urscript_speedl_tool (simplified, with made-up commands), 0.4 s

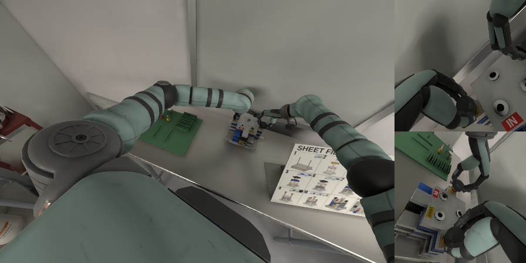R 332 513 421, 0 100 0, -66 0 76, 27, tips 13 20 104, 18 59 105, 3 60 105. L 211 512 476, 0 100 0, -32 0 -95, 28, tips 12 -19 105, 18 -58 106, 4 -60 105. Base. Head 33 54. Camera 673, 0 81 59, 100 0 0

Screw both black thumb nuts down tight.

right: speedl(in_tool([-0.001, 0.000, -0.001, 0.02, 0.00, 1.05]), a=5)
right: rq_move(222)
right: set_thumb([0.001, 0.016, -0.005])
right: set_index([0.001, -0.010, -0.002])
right: set_middle([0.000, -0.008, -0.002])
left: speedl(in_tool([-0.002, 0.001, 0.001, 0.00, 0.00, 1.08]), a=5)
left: rq_move(221)
left: set_thumb([0.004, -0.024, -0.008])
left: set_index([0.000, 0.022, -0.007])
left: set_middle([0.000, 0.012, -0.004])
set_base([0.000, 0.000, 0.000])
set_head([0.00, 0.00])
